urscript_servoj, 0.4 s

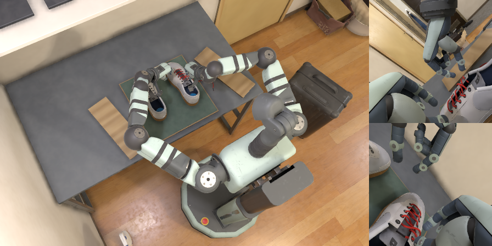R joints 103 16 87 98 81 29 -11, 548 -25 901, 9 0 -100, 99 4 9, 4, tips 12 27 104, 13 51 105, 5 36 62, -8 34 56. L joints 110 36 62 81 18 -36 -90, 582 69 932, 5 -29 -95, -27 91 -30, 9, tips 13 -24 105, 13 -54 105, 5 -36 62, -8 -34 55. Torso joints 640. Base. Camera -35 455 2260, 26 -23 -94, -52 -85 6
servoj([1.8034, 0.2775, 1.5157, 1.7111, 1.4094, 0.5090, -0.1987]) # right
rq_move(241) # right
set_thumb([0.012, 0.027, 0.104]) # right
set_index([0.013, 0.051, 0.105]) # right
set_middle([0.005, 0.036, 0.062]) # right
set_ring([-0.008, 0.034, 0.056]) # right
servoj([1.9190, 0.6199, 1.0899, 1.4102, 0.3182, -0.6288, -1.5794]) # left
rq_move(227) # left
set_thumb([0.013, -0.024, 0.105]) # left
set_index([0.013, -0.054, 0.105]) # left
set_middle([0.005, -0.036, 0.062]) # left
set_ring([-0.008, -0.034, 0.055]) # left
set_torso([0.640])
set_base([0.000, 0.000, 0.0000])

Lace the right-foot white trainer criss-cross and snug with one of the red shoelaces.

servoj([1.8930, 0.0944, 1.3784, 1.5807, 1.4573, 0.4073, -0.1327]) # right
rq_move(239) # right
set_index([0.012, 0.052, 0.105]) # right
set_ring([-0.008, 0.034, 0.055]) # right
servoj([1.9186, 0.6184, 1.0900, 1.4095, 0.3182, -0.6282, -1.5790]) # left
rq_move(228) # left
set_thumb([0.013, -0.024, 0.104]) # left
set_index([0.013, -0.055, 0.105]) # left
set_base([0.000, 0.000, 0.0001])
